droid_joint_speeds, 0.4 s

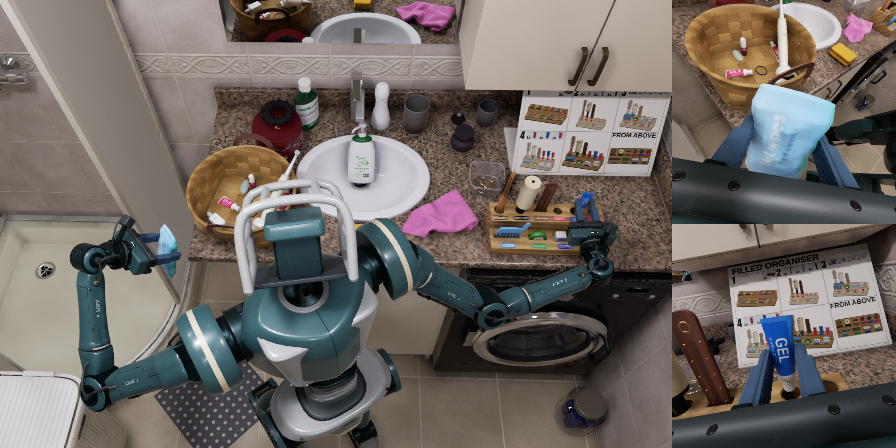R joints -38 33 106 57 -66 68 -85, 0 -823 1017, 83 -55 -2, -55 -83 7, 25. L joints 28 48 -2 119 -78 92 -34, 397 200 1086, 14 -77 -62, -98 -18 0, 61. Torso joints 418. Base. Camera -460 182 2327, 48 -25 -84, -50 -87 -2

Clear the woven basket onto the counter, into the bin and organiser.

[0.05, 0.04, -0.04, -0.10, 0.00, -0.01, -0.09, 0.81, 0.00, 0.00, 0.00, 0.00, 0.00, 0.00, 0.00, 0.46, 0.000, 0.000, 0.000, 0.000]
